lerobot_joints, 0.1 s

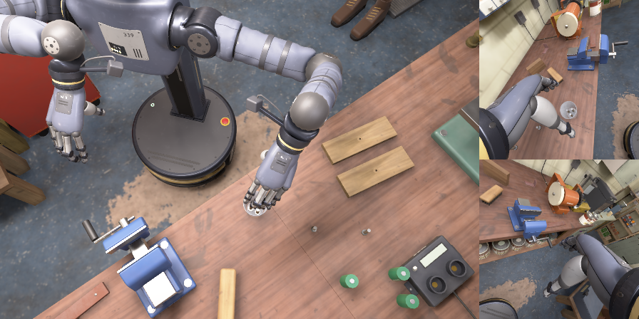R joints 127 8 -84 98 -89 96 -91, 436 70 275, 0 0 -100, 100 0 0, 96, tips 15 -12 123, 21 106 124, 4 106 125, -13 107 122, -28 104 102. L joints 17 84 23 101 99 -93 15, 425 455 221, -4 -25 -97, -100 8 2, 96, tips 15 12 123, 21 -106 124, 4 -106 125, -13 -107 122, -28 -104 102. Torso joints 628. Camera 666 485 1021, -32 -10 -94, -25 97 -1
{"right_j1.pos": 127.4, "right_j2.pos": 8.4, "right_j3.pos": -84.2, "right_j4.pos": 97.5, "right_j5.pos": -88.8, "right_j6.pos": 95.7, "right_j7.pos": -90.8, "right_grip.pos": 100, "right_thumb_x.pos": 14.9, "right_thumb_y.pos": -12.0, "right_thumb_z.pos": 123.1, "right_index_x.pos": 21.1, "right_index_y.pos": 105.6, "right_index_z.pos": 124.2, "right_middle_x.pos": 3.9, "right_middle_y.pos": 106.3, "right_middle_z.pos": 125.3, "right_ring_x.pos": -12.6, "right_ring_y.pos": 106.7, "right_ring_z.pos": 121.6, "right_little_x.pos": -28.2, "right_little_y.pos": 104.3, "right_little_z.pos": 102.2, "left_j1.pos": 17.4, "left_j2.pos": 83.7, "left_j3.pos": 22.8, "left_j4.pos": 101.4, "left_j5.pos": 99.2, "left_j6.pos": -93.0, "left_j7.pos": 14.8, "left_grip.pos": 100, "left_thumb_x.pos": 15.0, "left_thumb_y.pos": 12.0, "left_thumb_z.pos": 123.1, "left_index_x.pos": 21.1, "left_index_y.pos": -105.6, "left_index_z.pos": 124.2, "left_middle_x.pos": 4.0, "left_middle_y.pos": -106.2, "left_middle_z.pos": 125.3, "left_ring_x.pos": -12.6, "left_ring_y.pos": -106.9, "left_ring_z.pos": 121.5, "left_little_x.pos": -28.2, "left_little_y.pos": -104.4, "left_little_z.pos": 102.2, "t1.pos": 628.0}

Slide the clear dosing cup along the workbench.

{"right_j1.pos": 127.4, "right_j2.pos": 8.4, "right_j3.pos": -84.2, "right_j4.pos": 97.5, "right_j5.pos": -88.8, "right_j6.pos": 95.8, "right_j7.pos": -90.8, "right_grip.pos": 100, "right_thumb_x.pos": 14.9, "right_thumb_y.pos": -12.0, "right_thumb_z.pos": 123.1, "right_index_x.pos": 21.1, "right_index_y.pos": 105.6, "right_index_z.pos": 124.3, "right_middle_x.pos": 3.9, "right_middle_y.pos": 106.3, "right_middle_z.pos": 125.3, "right_ring_x.pos": -12.6, "right_ring_y.pos": 106.7, "right_ring_z.pos": 121.6, "right_little_x.pos": -28.2, "right_little_y.pos": 104.3, "right_little_z.pos": 102.2, "left_j1.pos": 17.3, "left_j2.pos": 79.0, "left_j3.pos": 20.5, "left_j4.pos": 92.8, "left_j5.pos": 102.7, "left_j6.pos": -92.5, "left_j7.pos": 7.4, "left_grip.pos": 100, "left_thumb_x.pos": 15.0, "left_thumb_y.pos": 11.9, "left_thumb_z.pos": 123.1, "left_index_x.pos": 21.1, "left_index_y.pos": -105.6, "left_index_z.pos": 124.2, "left_middle_x.pos": 4.0, "left_middle_y.pos": -106.2, "left_middle_z.pos": 125.3, "left_ring_x.pos": -12.6, "left_ring_y.pos": -106.9, "left_ring_z.pos": 121.5, "left_little_x.pos": -28.2, "left_little_y.pos": -104.4, "left_little_z.pos": 102.2, "t1.pos": 628.0}
